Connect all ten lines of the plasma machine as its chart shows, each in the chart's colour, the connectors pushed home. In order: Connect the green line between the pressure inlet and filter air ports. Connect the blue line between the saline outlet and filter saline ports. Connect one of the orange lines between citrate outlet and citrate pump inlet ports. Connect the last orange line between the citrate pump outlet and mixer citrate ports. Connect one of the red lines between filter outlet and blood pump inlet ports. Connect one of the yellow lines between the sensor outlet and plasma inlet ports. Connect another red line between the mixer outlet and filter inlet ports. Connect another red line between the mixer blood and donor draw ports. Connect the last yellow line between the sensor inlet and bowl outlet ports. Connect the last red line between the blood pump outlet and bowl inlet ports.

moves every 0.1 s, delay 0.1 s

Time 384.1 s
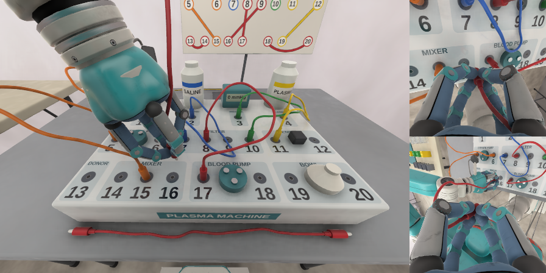C540 R521467295438578500556544429006t500485621i506500623m500504622r487500621e617414260 L488537286529596503567478571006t500509621i509500620m500490621r490500620e411449294 E500541

R502506500r511495494 L498509497
Rr511495494 L500505498
Rt501510494r511495494 L500501499
Rt501510494r511495494
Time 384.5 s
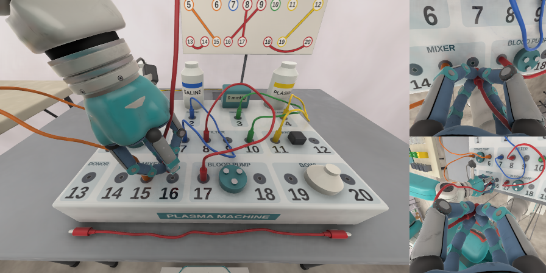C540 R522472296438579500556544429006t500485621i506500623m500504622r487500621e618415261 L487542284524597502569481570006t500509621i509500620m500490621r490500620e414451296 E500541

Rt501510494r511495494
Rt501510495r511495494
Rt501509495r511495494
Rt501510495r511495494
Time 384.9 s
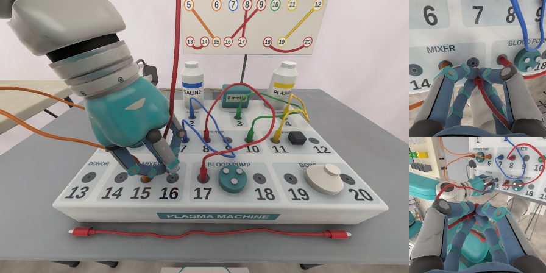C540 R522472296438579500556544429006t500485621i506500623m500504622r487500621e618415261 L487542284524597502569481570006t500509621i509500620m500490621r490500620e414452296 E500541

Rt501510495r511495494 L501501500499500502500
Rt501510495r511495494 L502504500498500503500
Rt501510495r511495494 L502506500497500503500
Rt501510494r511495494 L500506500
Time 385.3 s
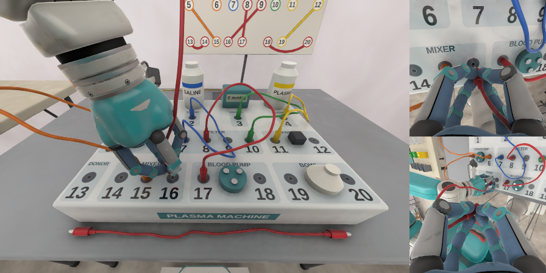C540 R522471296438579500556544429006t500485621i506500623m500504622r487500621e618415261 L487543284522598501569484570006t500509621i509500620m500490621r490500620e416452296 E500541

R499499499t501510494r511495494 L500506499499500501500
Rt501510494r511495494 L500506499
Rt501510495r511495494 L500505499
Rt501510495r511495494 L501504498e503502501
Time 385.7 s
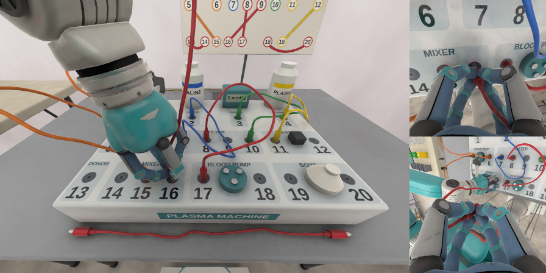C540 R522472296438579500556544429006t500485620i506500623m500504622r487500621e617415261 L487546285520598499569487571006t500509621i509500620m500490621r490500620e417454297 E500541

Rt501510495r511495494
Rt501510495r511495494
Rt501510494r511495494 Lt500469472m500540451r539500455
Rt501510494r511495494
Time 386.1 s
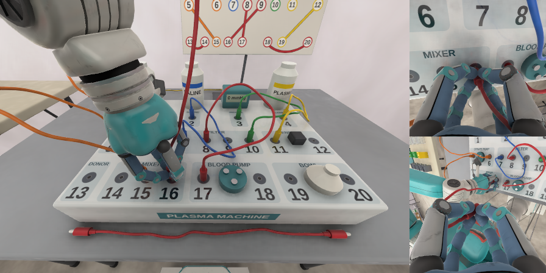C540 R522472296438579500556544429006t500485621i506500623m500504622r487500621e617415261 L487547285519598499569487571006t500509621i509500620m500490621r490500620e418454297 E500541

Rt501510494r511494494 L500502499
Rt501510495r511495494 L500504499
Rt501510495r511495494 L500507499
Rt501510495r511494494 L500510500
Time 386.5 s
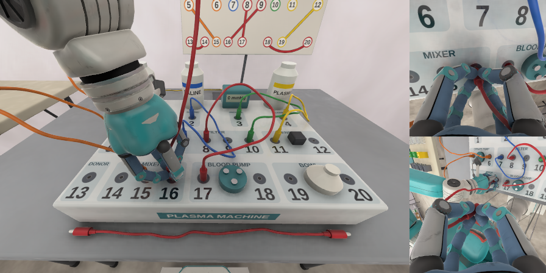C540 R522472296438579500556544429006t500485621i506500623m500504622r487500621e617415261 L487547285520598499570487571006t500509621i509500620m500490620r490500620e418454297 E500541

Rt501510495r511494494 L500511500
Rt501510494r511494494 L500511501t500469470m500540452r540500454
Rt501510494r511494494 L500512501
Rt501510494r511494494 L500511501
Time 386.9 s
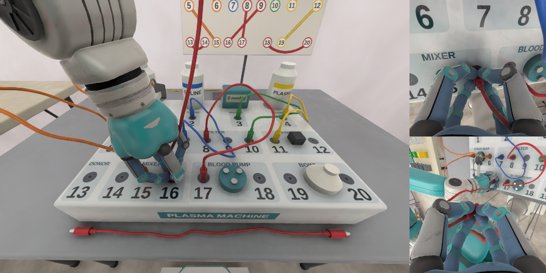C540 R522472296438579500556544429006t500485621i506500623m500504622r487500621e618415261 L487549285520598499570487571006t500509621i509500620m500490620r490500620e418456297 E500541

Rt501510495r511494494 L500509501
Rt501510495r511494494 L500506501
Rt501510495r511494494 L500503501
Rt501510495r511494494 L500502501
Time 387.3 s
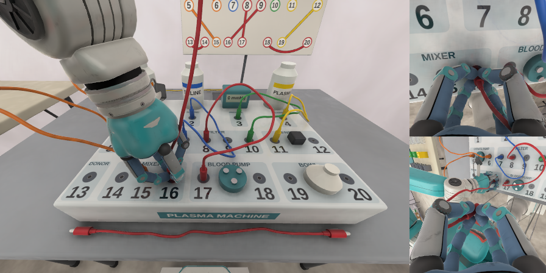C540 R522472296438579500556544429006t500485621i506500623m500504622r487500621e617415261 L487549285520598499570487571006t500509620i509500620m500490620r490500620e418456297 E500541

Rt501510494r511494494
Rt501510494r511494494
Rt501510494r511494494
Rt501510495r511494494 Lt500474479i466500467m500535467r534500468
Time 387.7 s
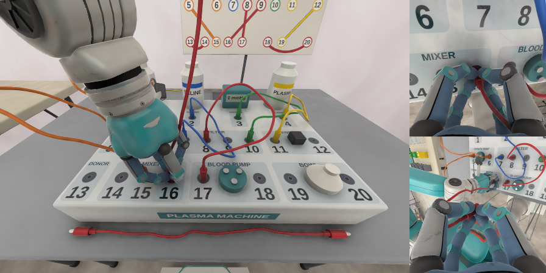C540 R522472296438579500556544429006t500485620i506500623m500504622r487500621e617415261 L487549285520598499570487571006t500509620i509500620m500490620r490500620e418456297 E500541

Rt501510495r511494494 Lt500490494i486500491m500515491r515500491
Rt501510495r511494494 Lt500501500i501500500m500499500r500500501
Rt501510494r511494494 Lt500502500i502500500m500498500r499500500
Rt501510494r511494494 Lt500503500i503500500m500498500r498500500
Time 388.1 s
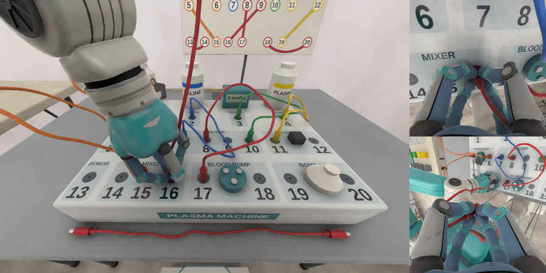C540 R522472296438579500556544429006t500485621i506500623m500504622r487500621e617415261 L487549285520598499570487571009t500511621i511500620m500488621r488500621e418456297 E500541

Rt501510494r511494494 Lt500504500i504500500m500497500r497500499
Rt501510495r511494494 Lt500507501i507500501m500493501r494500500
Rt501510495r511494494 Lt500507501i507500502m500491501r492500501
Rt501510495r511494494 Lt500505502i506500502m500493502r493500502
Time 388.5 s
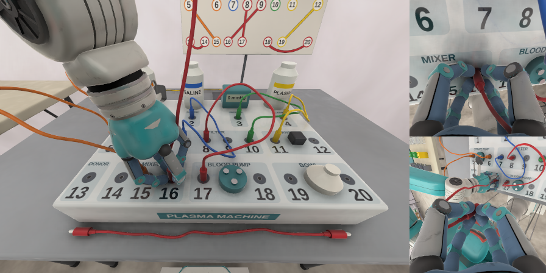C540 R522472296438579500556544429006t500485621i506500623m500504622r487500621e617415261 L487549285520598499569487571020t500517621i516500621m500483622r483500621e418456297 E500541

Rt501510495r511494494 Lt500503501i504500502r496500502
Rt501510494r511494494 L500498499t500502501i503500501m500499501
Rt501510494r511494494 L498495499
Rt501510494r511494494 L495490499
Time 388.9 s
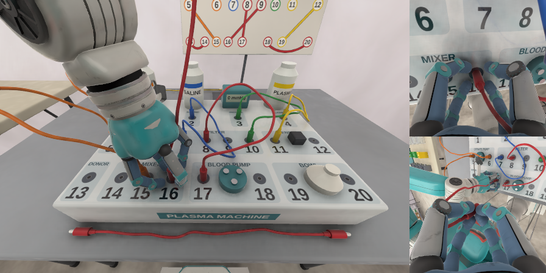C540 R522472296438579500556544429006t500485621i506500623m500504622r487500621e617415261 L487549285520598498570487571030t500521623i521500623m500478623r478500623e418456297 E500541

Rt501510495r511494494 L490481500
R500499499t501510495r511494494 L485472500e484473491
R500502500t501510495r511494494 L480464499e475468487
R499506501t501510495r511494494 L476459499e469469482
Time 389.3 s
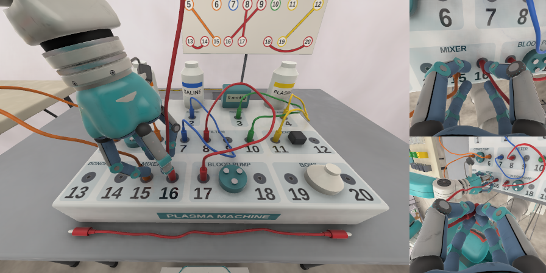C540 R522472296438579500556544429006t500485621i506500623m500504622r487500621e617415261 L482540285520598499569487571030t500521623i521500623m500478623r478500623e413449295 E500541

R497520505t501510494r511494494 L475457500e467468477
R496534509500500499500t501510494r511494494 L476456501t500505500i505500500m500496500r496500500
R495543512t501510494r511494494 L479453502m500495500r495500500
R494547513499500500500t501510495r511494494 L482454502
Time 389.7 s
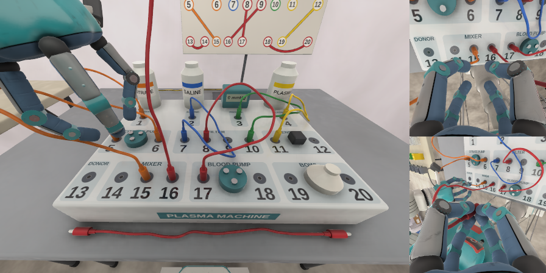C540 R520483299439579500556543429006t500485620i506500623m500504622r487500621e615417266 L471521285520598499569487571034t500524623i523500623m500477623r477500623e398435285 E500541

R495549513t501510495r511494494 L486461502t500502500
R498548512t501510495r511494494 L490470502
R500549510500500499500t501510495r511494494 L494482502
R502550509t501510495r511494494 L498492501
